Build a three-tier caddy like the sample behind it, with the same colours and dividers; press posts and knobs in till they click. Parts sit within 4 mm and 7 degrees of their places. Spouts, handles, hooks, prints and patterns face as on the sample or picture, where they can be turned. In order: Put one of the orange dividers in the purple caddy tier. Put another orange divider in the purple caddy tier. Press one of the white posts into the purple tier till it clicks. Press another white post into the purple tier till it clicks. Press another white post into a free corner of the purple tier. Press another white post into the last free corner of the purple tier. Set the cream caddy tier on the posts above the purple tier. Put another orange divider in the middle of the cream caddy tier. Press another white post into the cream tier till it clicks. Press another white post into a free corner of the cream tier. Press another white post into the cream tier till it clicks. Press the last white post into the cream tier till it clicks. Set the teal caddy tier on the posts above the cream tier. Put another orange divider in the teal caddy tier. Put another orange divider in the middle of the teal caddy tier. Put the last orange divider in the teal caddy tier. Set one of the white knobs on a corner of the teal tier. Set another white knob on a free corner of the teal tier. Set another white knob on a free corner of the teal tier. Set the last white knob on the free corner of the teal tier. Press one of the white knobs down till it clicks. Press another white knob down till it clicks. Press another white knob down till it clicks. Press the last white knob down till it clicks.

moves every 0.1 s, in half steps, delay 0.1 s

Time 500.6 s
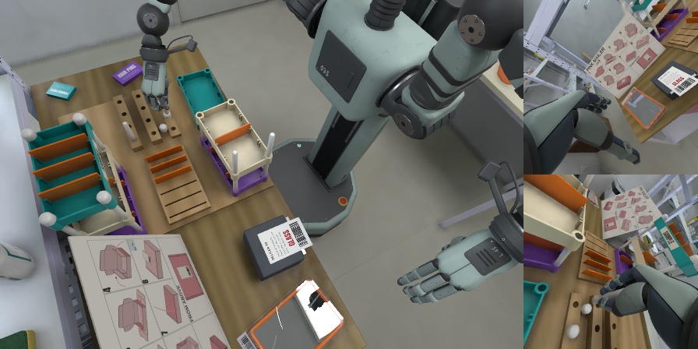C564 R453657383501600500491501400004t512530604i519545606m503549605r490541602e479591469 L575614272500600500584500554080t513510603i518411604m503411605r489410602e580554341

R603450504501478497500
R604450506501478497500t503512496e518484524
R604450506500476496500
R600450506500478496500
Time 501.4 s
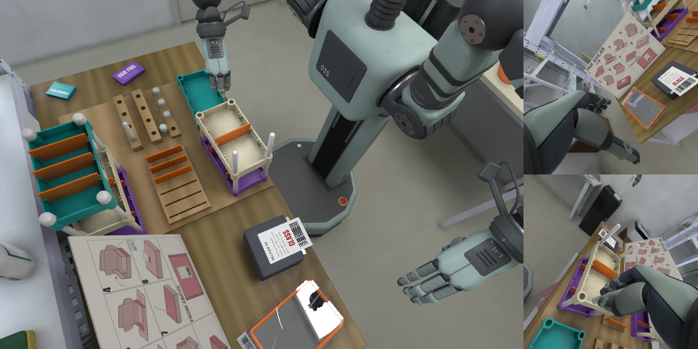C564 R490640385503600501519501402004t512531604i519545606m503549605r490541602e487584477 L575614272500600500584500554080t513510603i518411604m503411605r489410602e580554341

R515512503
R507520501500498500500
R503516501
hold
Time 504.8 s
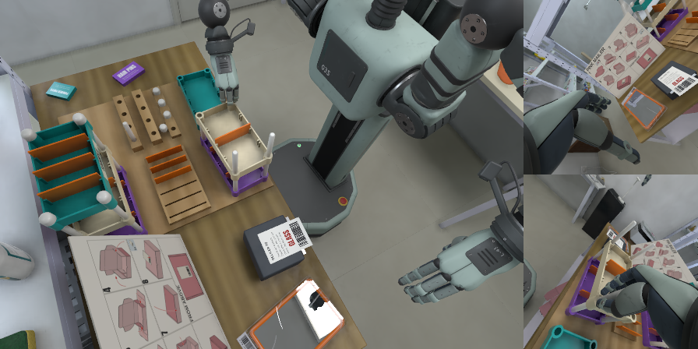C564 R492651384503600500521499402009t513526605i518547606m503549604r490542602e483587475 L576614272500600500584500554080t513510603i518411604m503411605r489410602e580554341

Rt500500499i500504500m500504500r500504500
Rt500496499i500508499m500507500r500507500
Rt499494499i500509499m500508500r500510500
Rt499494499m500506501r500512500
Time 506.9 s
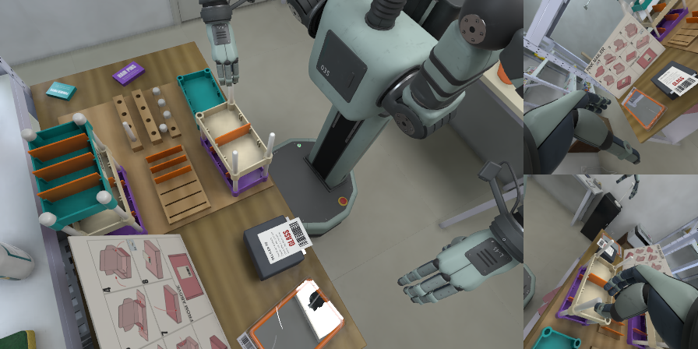C564 R491629383505600502521501402024t513521605i518557605m503558605r490558602e489579475 L575614272500600500584500554080t513510603i518411604m503411605r489410602e580554341

R428526486
R412538483499500503500
R404540480
R401540480497500504500
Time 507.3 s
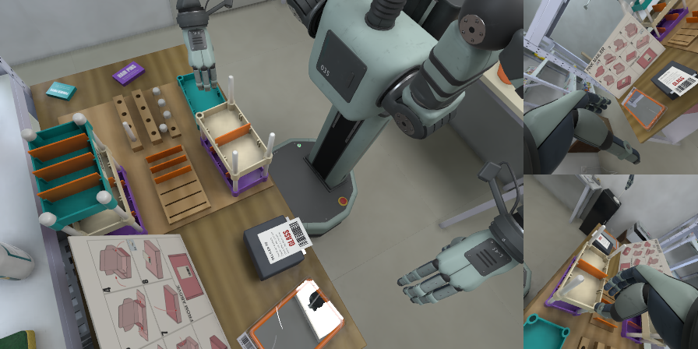C564 R474634379504600502521501402024t513521605i518557605m503558605r490558602e485580468 L575614272500600500584500554080t513510603i518411604m503411605r489410602e580554341

R400542481
R400542481
R400540481499500503500
R400540481
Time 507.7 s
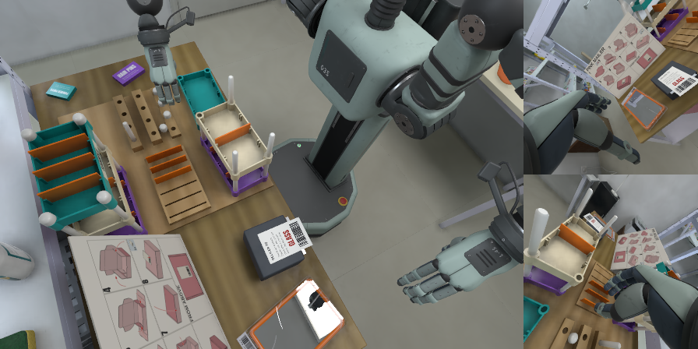C564 R450644374503600501521501402024t513521605i518557605m503558605r490558602e480584456 L575614272500600500584500554080t513510603i518411604m503411605r489410602e580554341

R400540481497500504500
R401538480498502505500
R407538481
R425536485499500503500
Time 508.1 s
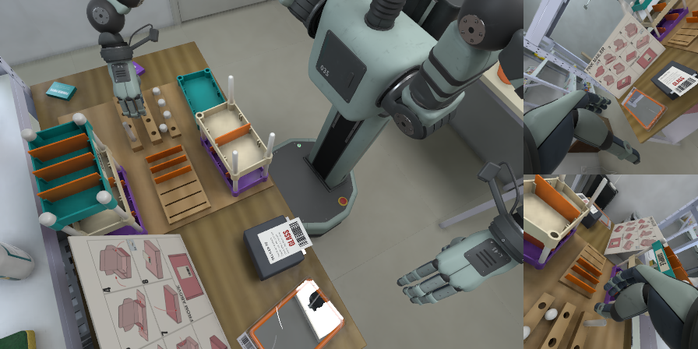C564 R429652369501600501521500402024t513521605i518557605m503558605r490558602e475593440 L575614272500600500584500554080t513510603i518411604m503411605r489410602e580554341

R446534489
R470530496
R491526500
R501516502
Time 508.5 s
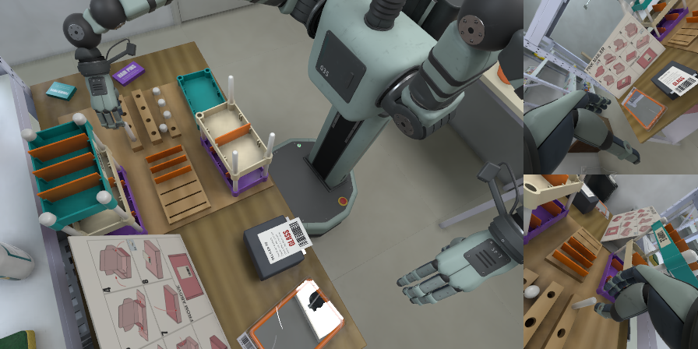C564 R421659368500600500521500402024t513521605i518557605m503558605r490558602e473602432 L575614272500600500584500554080t513510603i518411604m503411605r489410602e580553341

hold
hold
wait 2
R502498503
hold
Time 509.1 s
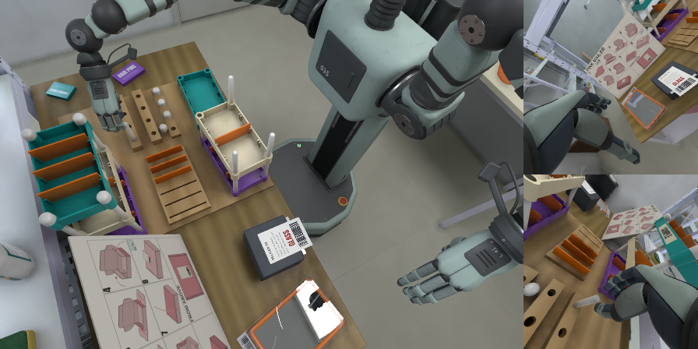C564 R421660368500600500521500402024t513521605i518557605m503558605r490558602e473602432 L575614272500600500584500554080t513510603i518411604m503411605r489410602e580554341

hold
hold
R505510504
R506524506
R505544504
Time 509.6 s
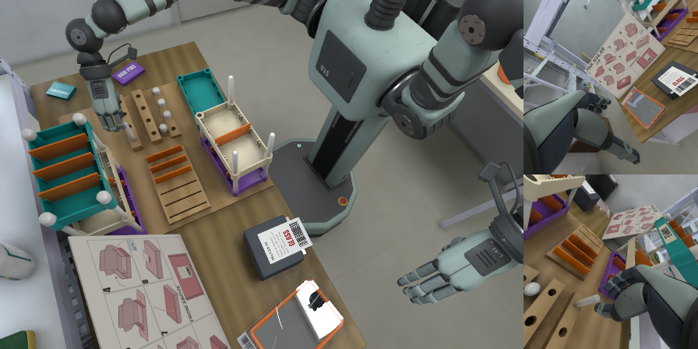C564 R422663368500600500521500402024t513521605i518557605m503558605r490558602e472603433 L575614272500600500584500554080t513510603i518411604m503411605r489410602e580554341

R504560503t500503500m500498500r500498500
R504568503t500506500i500496501m500494500r500495500
R502566503
R502552503t500506500i500495500m500494500r500495500
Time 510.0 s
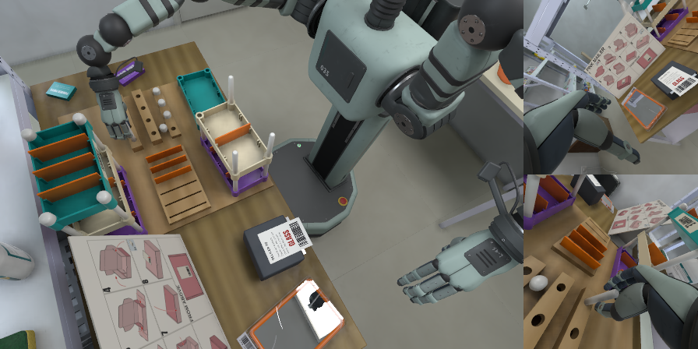C564 R422676368500600500521500402016t513525605i518555606m503554606r490554602e471610433 L575614272500600500584500554080t513510603i518411604m503411605r489410602e580554341

R502534503t500505500i500494500m500494500r500495500
R503514501t500505500i500493500m500494500r500495500
Rt500505500i500494500m500494500r500495500
Rt500501499i500498499m500494499r500495500
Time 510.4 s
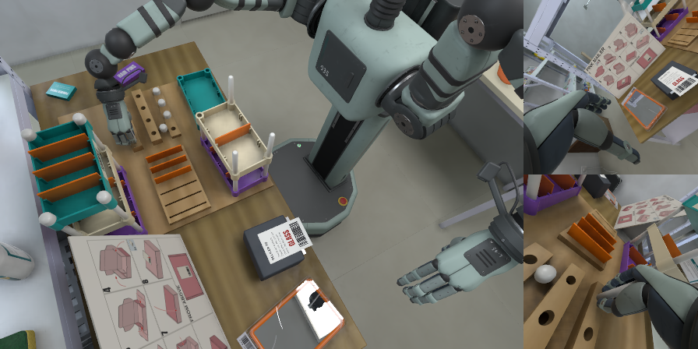C564 R422681368500600500521500402008t513529605i518550606m503548606r490549602e470613432 L575614272500600500584500554080t513510603i518411604m503411605r489410602e580553341

Rt500504498i500496498m500499499r500494500
R503488501t501509497i499493498m500500499r500494500
R503472501t502513496i499491498m500499499r500495500
R506452503t502514496i499490497
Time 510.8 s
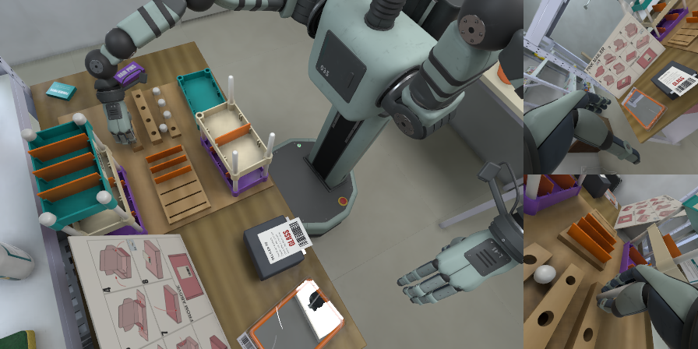C564 R422680368500600500521500402005t512529605i518549606m503545605r490543602e471611433 L575614272500600500584500554080t513510603i518411604m503411605r489410602e580554341

R514440504
R537438505e505456529
R562444504e508448546
R579444506501500497500e512444558
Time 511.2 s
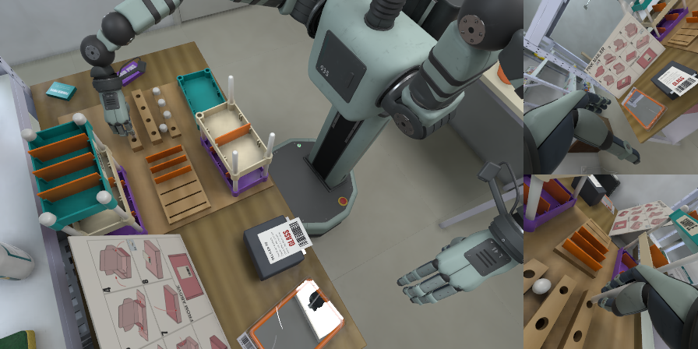C564 R429667369500600500521500402004t512530605i518549606m503545605r490541602e472601440 L575614272500600500584500554080t513510603i518411604m503411605r489410602e580553341

R589440507e516446557
R593438507501500497500
R593438507
R593438507501500497500
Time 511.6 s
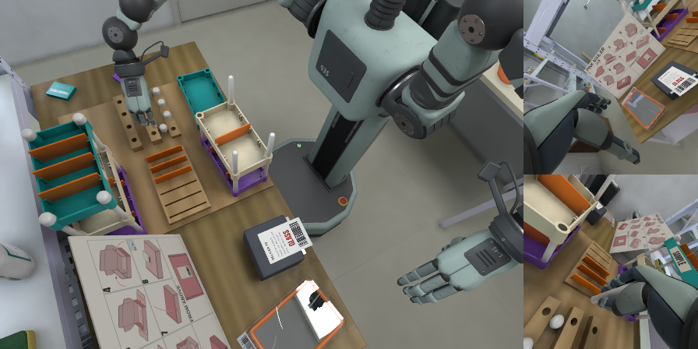C564 R445656370501600501521500402004t512530605i518549606m503545605r490541602e476590452 L575614272500600500584500554080t513510603i518411604m503411605r489410602e580553341

R593438507
R586442507501500497500
R577448507501500497500
R560466505501498497500
